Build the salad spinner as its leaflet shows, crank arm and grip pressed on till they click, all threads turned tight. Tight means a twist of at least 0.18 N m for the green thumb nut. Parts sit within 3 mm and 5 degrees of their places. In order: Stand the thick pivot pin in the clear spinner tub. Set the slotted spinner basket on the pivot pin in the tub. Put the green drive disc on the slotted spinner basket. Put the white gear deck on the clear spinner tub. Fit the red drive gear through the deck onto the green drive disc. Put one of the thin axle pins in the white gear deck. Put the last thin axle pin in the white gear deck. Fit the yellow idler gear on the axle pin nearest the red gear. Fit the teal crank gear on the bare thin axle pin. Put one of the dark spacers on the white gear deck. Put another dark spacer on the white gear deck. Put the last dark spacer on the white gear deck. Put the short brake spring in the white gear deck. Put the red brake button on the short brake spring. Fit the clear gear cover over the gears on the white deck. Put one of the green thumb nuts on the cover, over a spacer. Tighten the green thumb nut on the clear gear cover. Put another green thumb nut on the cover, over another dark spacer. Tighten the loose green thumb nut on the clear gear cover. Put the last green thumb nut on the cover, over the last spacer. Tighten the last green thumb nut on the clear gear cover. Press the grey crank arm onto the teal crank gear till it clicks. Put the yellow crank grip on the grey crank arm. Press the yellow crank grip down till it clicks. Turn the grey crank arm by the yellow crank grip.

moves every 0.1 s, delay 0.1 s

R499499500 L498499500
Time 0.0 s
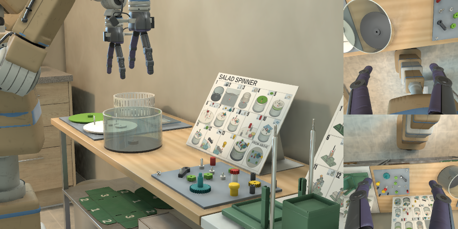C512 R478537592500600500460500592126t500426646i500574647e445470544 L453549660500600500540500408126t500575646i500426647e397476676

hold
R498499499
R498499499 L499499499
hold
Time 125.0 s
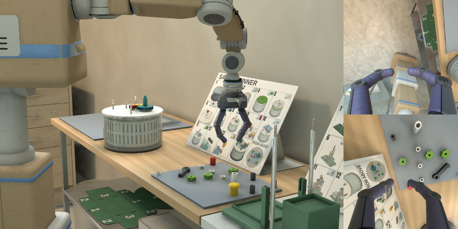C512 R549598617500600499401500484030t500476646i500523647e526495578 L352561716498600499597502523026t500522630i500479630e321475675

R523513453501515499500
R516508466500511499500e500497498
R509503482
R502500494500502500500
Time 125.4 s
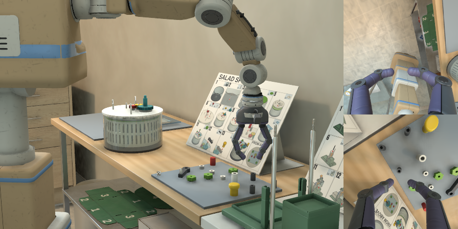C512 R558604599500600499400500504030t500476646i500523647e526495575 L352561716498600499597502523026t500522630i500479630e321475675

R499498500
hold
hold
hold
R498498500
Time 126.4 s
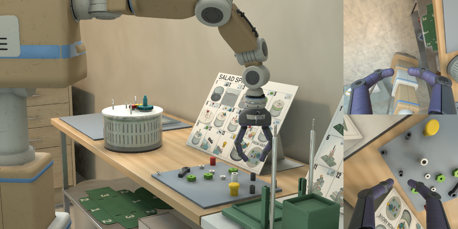C512 R558605599500600500400500504030t500476646i500523647e526495577 L351561716498600499597502523026t500522630i500479630e321475675

R499529500
R499522499
R498512498
hold
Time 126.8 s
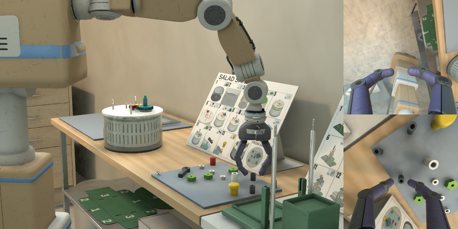C512 R558617599500600499400500504030t500476646i500523647e527499588 L352561716498600499597502523026t500522630i500479630e321475675

hold
Rt500505500i500495500
hold
Rt500505500i500495500
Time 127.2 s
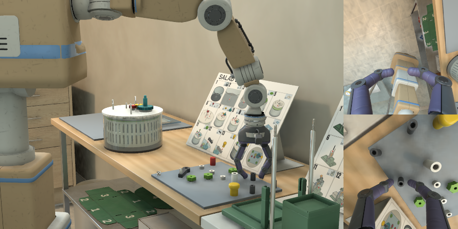C512 R558617599500600500400500504026t500478646i500521647e527499588 L351561716498600499597502523026t500522630i500479630e321475675

Rt500505500i500495500
Rt500505500i500495500
Rt500505500i500495500
Rt500505500i500495500
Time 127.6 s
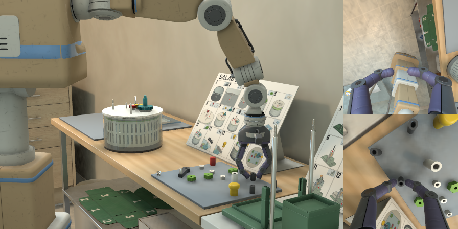C512 R558617599500600500400500504014t500485646i500516647e527499588 L352561716498600499597502523026t500522630i500479630e321475675

Rt500505500i500495500
Rt500502499i500495498
Rt500505497i500490495
R499497499
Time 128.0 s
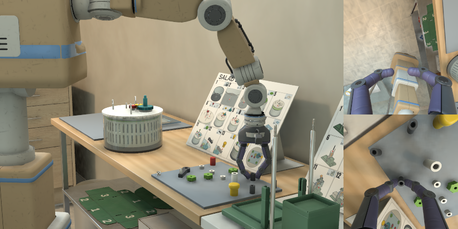C512 R558617599500600500400500504011t500486647i500514647e527499588 L351561716498600499597502523026t500522630i500479630e321475675

R499490499t500508497i500490496
R498483499i500491497
R498480499e500492485
R498482499i500490497e500491491
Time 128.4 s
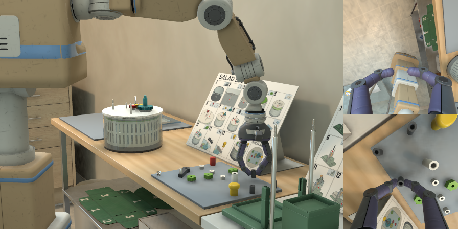C512 R558613599500600500400500504009t500487646i500513646e527497582 L352561716498600499597502523026t500522630i500479630e321475675

R499488499i500489496e501493499
hold
hold
hold
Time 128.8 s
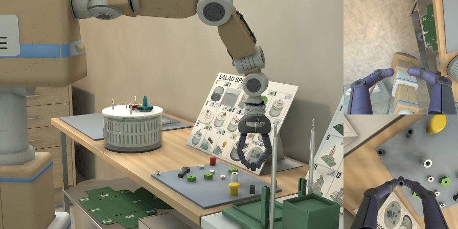C512 R558609599500600500400500504009t500487646i500514647e527495581 L351561716498600499597502523026t500522630i500479630e321475675

R490493512500495500500
R479488526500489500500
R469483539500484500500
R464480546500482500500
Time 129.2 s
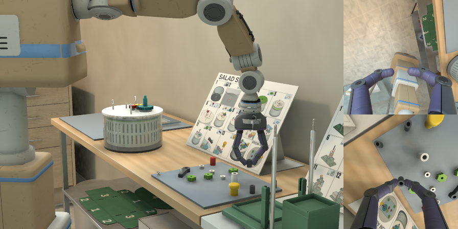C512 R553607606500600500400500494009t500487646i500514647e527493580 L352561716498600499597502523026t500522630i500479630e321475675

R461478551500480500500
R460479550499480500500
R457479549499480500500
R456479547499481500500
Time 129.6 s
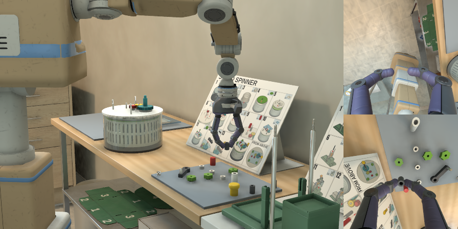C512 R537598628501600499406500466009t500487646i500514647e527494588 L351561716498600499597502523026t500522630i500479630e321475675

R454479546500480500500
R453479544500480501500
R452479542499480501500
R450479542499480500500
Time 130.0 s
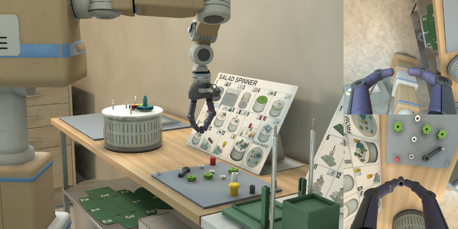C512 R518590647501600499420500440009t500487646i500514647e526496604 L352561716498600499597502523026t500522630i500479630e321475675

R449480540499481500500
R447479539499480501500e480489555 Le504502500
R445478538499479501500e475477558
R447478535500480500500e468470554
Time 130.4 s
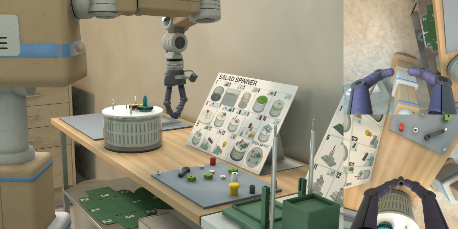C512 R497582664501600498441499419009t500487646i500514647e519492626 L352561716498600499597502523026t500522630i500479630e321475675

R445478533500480500500e462465551
R445478532499480501500e457471547
R447479529499481501500e458481539
R450484526500483501500
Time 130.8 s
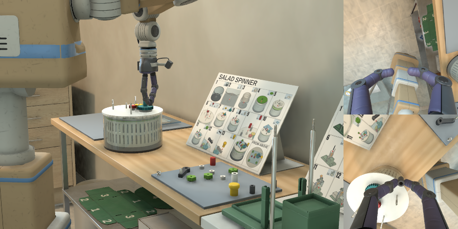C512 R474573679501600497467498406009t500487646i500514647e502480645 L351561716498600499597502523026t500522630i500479630e321475675

R465497517500488501500
R481508508500494501500
R493509502
hold
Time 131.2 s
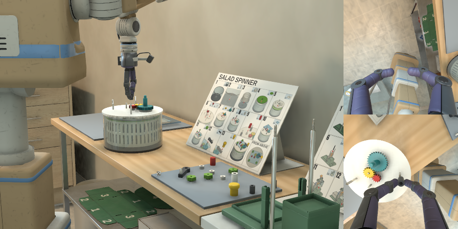C512 R462573686501600497481497402009t500487646i500514647e494481651 L351561716498600499597502523026t500522630i500479630e321475675

hold
hold
hold
hold
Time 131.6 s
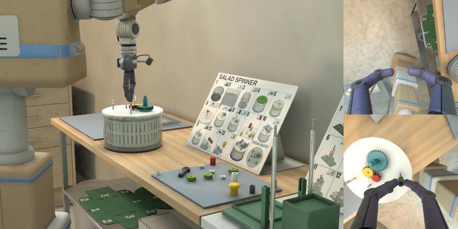C512 R462574686501600497481498402009t500487646i500514647e494481651 L351561716498600499597502523026t500522630i500479630e321475675

R500499498
hold
R500498498
hold
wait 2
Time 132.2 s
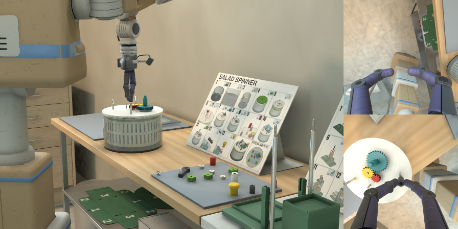C512 R462574686501600497481498402009t500487646i500514647e494481651 L351561716498600499597502523026t500522630i500479630e321475675

R499502498501500499500
R499505498502500499500
R500508499502500500500
R500511499
R500514499
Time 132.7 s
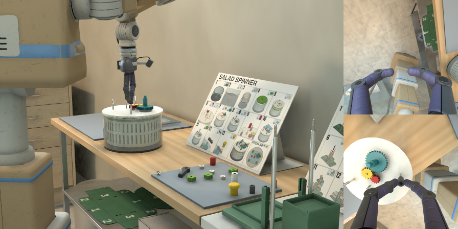C512 R462577686501600499481500402009t500487646i500514647e495483651 L351561716498600499597502523026t500522630i500479630e321475675

R499515498
R499514499
R499513499
R499508498
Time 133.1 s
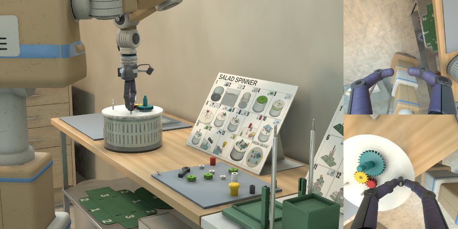C512 R462584686501600499481500402009t500487646i500513647e494487652 L351561716498600499597502523026t500522630i500479630e321475675

hold
hold
hold
Rt500504499i500494498
Rt500501500i500499500
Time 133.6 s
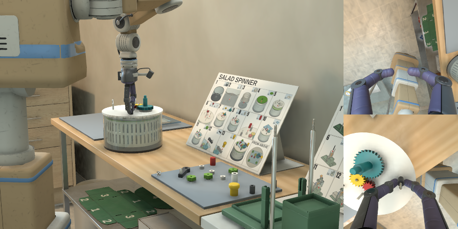C512 R462585685501600499481500402009t500487646i500513647e494488652 L351561716498600499597502523026t500522630i500479630e321475675

Rt500498500i500502500
Rt500496500i500504500
Rt500491499i500509499
hold
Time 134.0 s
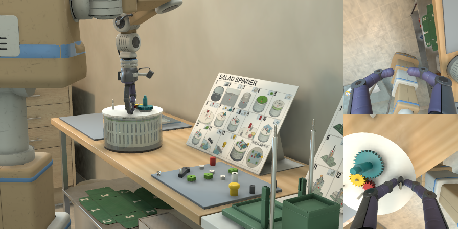C512 R462585685501600499481500402015t500484646i500516647e494488652 L351561716498600499597502523026t500522630i500479630e321475675

Rt500495500i500505500
hold
R499489499
R499473499
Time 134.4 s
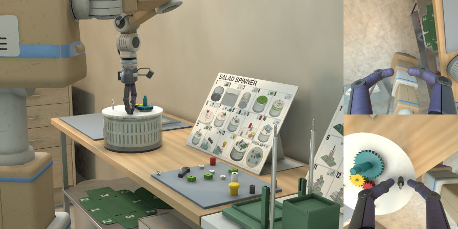C512 R462585685501600499481500402028t500477646i500522647e494487652 L351561716498600499597502523026t500522630i500479630e321475675

R508469492500504500500t500499500i500501500
R524479481500511500500
R540494469500517500500e534495471
R550505462500521500500e540504462
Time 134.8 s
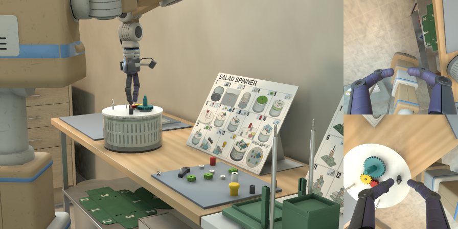C512 R469576681501600500471500404030t500477646i500523647e504482644 L351561716499600499597502523026t500522630i500479630e321475675

R555510458500525500500e540510455
R555512455500526500500e539513448
R552512454500525500500e532514446
R550512452500525499500e527514443
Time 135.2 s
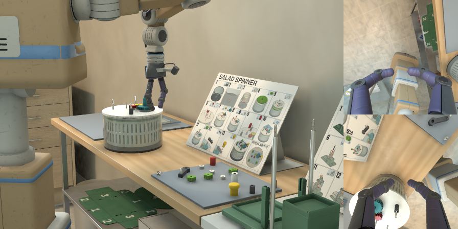C512 R492580663500600500439500420030t500477646i500523647e521487621 L352561716498600499597502523026t500522630i500479630e321475675

R548513451500525499500e520514442
R547513450500525500500
R546514447500525500500
R543514445500525499500
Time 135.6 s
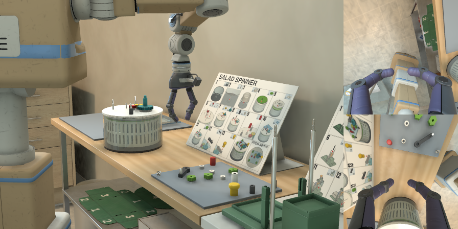C512 R512586643500600500415500447030t500477646i500523647e527493594 L352561716498600499597502523026t500522630i500479630e321475675

R541513444500525499500
R540512443500525499500
R537512443500524500500
R535513442500524500500
